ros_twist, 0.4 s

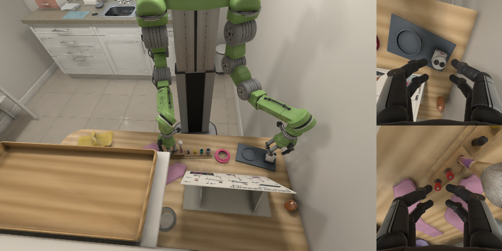R 456 -186 870, 10 -11 -99, 73 68 0, 26, tips 18 -21 146, 18 21 147, -18 21 146, -18 -21 146. L 506 382 923, -1 1 -100, -5 100 1, 46, tips 18 31 147, 18 -31 146, -18 -31 147, -18 31 147. Base. Camera 895 -57 1706, -59 -1 -81, 3 100 -3

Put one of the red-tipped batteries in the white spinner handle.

right_twist: {linear: {x: 0.000, y: 0.000, z: -0.011}, angular: {x: 0.00, y: 0.00, z: 0.00}}
right_gripper: {position: 0.020}
right_thumb: {thumb_x: 0.000, thumb_y: 0.010, thumb_z: 0.000}
right_index: {index_x: 0.000, index_y: -0.012, index_z: 0.002}
right_middle: {middle_x: 0.000, middle_y: -0.010, middle_z: 0.000}
right_ring: {ring_x: 0.000, ring_y: 0.013, ring_z: 0.000}
left_twist: {linear: {x: 0.000, y: 0.000, z: 0.000}, angular: {x: 0.00, y: 0.00, z: 0.00}}
left_gripper: {position: 0.046}
left_thumb: {thumb_x: 0.000, thumb_y: 0.000, thumb_z: 0.000}
left_index: {index_x: 0.000, index_y: 0.000, index_z: 0.000}
left_middle: {middle_x: 0.000, middle_y: 0.000, middle_z: 0.000}
left_ring: {ring_x: 0.000, ring_y: 0.000, ring_z: 0.000}
cmd_vel: {linear: {x: 0.000, y: 0.000}, angular: {z: 0.000}}
